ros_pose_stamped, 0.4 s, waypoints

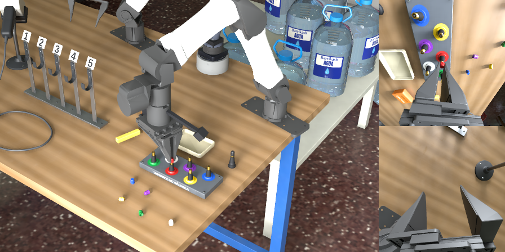R 240 -323 983, 50 21 -84, 70 -67 25, 75. L 442 289 919, -1 -1 -100, 100 -7 -1, 9. Camera 1230 1158 1887, -56 -57 -60, -72 70 1
right_pose: {position: {x: 0.2401, y: -0.3234, z: 0.9833}, orientation: {x: 0.869, y: 0.407, z: 0.283, w: 0.010}}
right_gripper: {position: 0.0750}
left_pose: {position: {x: 0.4418, y: 0.2895, z: 0.9188}, orientation: {x: 0.731, y: 0.683, z: -0.006, w: 0.001}}
left_gripper: {position: 0.0091}

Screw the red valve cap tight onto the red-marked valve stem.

right_pose: {position: {x: 0.2401, y: -0.3233, z: 0.9834}, orientation: {x: 0.868, y: 0.407, z: 0.283, w: 0.010}}
left_pose: {position: {x: 0.4412, y: 0.2893, z: 0.9192}, orientation: {x: 0.861, y: 0.509, z: -0.004, w: 0.000}}
left_gripper: {position: 0.0241}
